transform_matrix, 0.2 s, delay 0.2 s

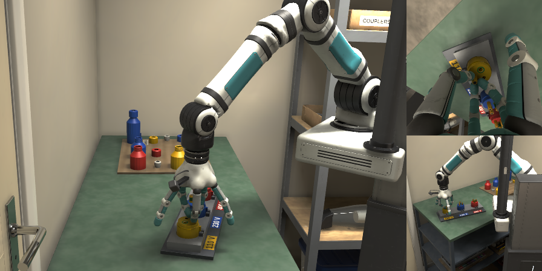R 293 539 83, 4 -4 -100, 64 -77 5, 11, tips 0 -12 145, 89 -29 145, 8 12 145, -8 11 146, -89 -29 145. Base. Camera -265 1391 581, 51 -81 -27, -84 -55 4
matrix: 0.768 0.640 0.038 0.293 0.641 -0.767 -0.035 0.539 0.006 0.051 -0.999 0.083; gripper: 0.011; thumb: 0.000 -0.012 0.145; index: 0.089 -0.029 0.145; middle: 0.008 0.012 0.145; ring: -0.008 0.011 0.146; little: -0.089 -0.029 0.145
base: 0.000 0.000 0.000

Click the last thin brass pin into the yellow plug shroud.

matrix: 0.768 0.640 0.039 0.293 0.641 -0.767 -0.034 0.540 0.008 0.051 -0.999 0.091; gripper: 0.018; thumb: 0.000 -0.017 0.146; index: 0.102 -0.033 0.137; middle: 0.010 0.014 0.146; ring: -0.010 0.015 0.147; little: -0.102 -0.034 0.137
